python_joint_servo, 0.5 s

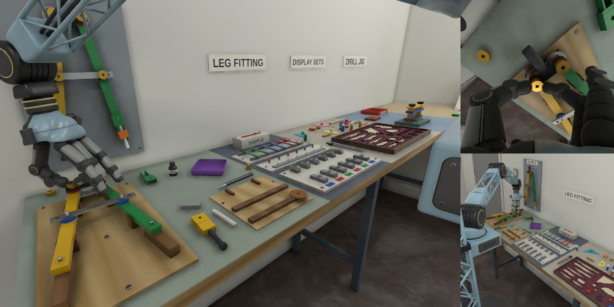R joints -36 64 -6 54 4 68 168, 785 472 54, -8 -7 -99, -73 -68 10, 17, tips 0 -21 158, 30 99 175, 0 19 160, -30 95 176. Torso joints 489. Camera 140 532 297, 71 -63 -33, -67 -74 -4
arm.servo_j([-0.626, 1.117, -0.098, 0.949, 0.075, 1.181, 2.934])
arm.gripper.move(0.017)
arm.move_thumb(0.000, -0.021, 0.158)
arm.move_index(0.030, 0.099, 0.175)
arm.move_middle(0.000, 0.019, 0.160)
arm.move_ring(-0.030, 0.095, 0.176)
torso.move(0.489)

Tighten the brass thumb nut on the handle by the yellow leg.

arm.servo_j([-0.626, 1.117, -0.098, 0.954, 0.078, 1.174, 2.939])
arm.gripper.move(0.028)
arm.move_thumb(0.000, -0.028, 0.157)
arm.move_index(0.030, 0.107, 0.170)
arm.move_middle(0.000, 0.025, 0.160)
arm.move_ring(-0.030, 0.103, 0.172)
